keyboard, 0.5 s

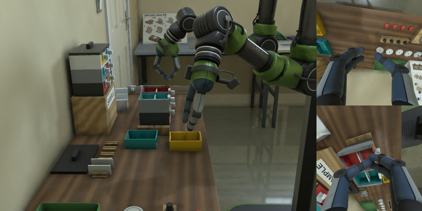R 22 365 1299, -6 100 -2, 97 5 -24, 0, tips 0 -3 137, 12 7 142, -12 7 141. L 70 326 762, -25 97 2, -4 1 -100, 21, tips 0 20 145, 12 -19 147, -12 -19 147. Base. Camera 542, -1 35 94, 100 3 0

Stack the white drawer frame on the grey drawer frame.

R> a95 f15 w75 k7 e26 j1 z24
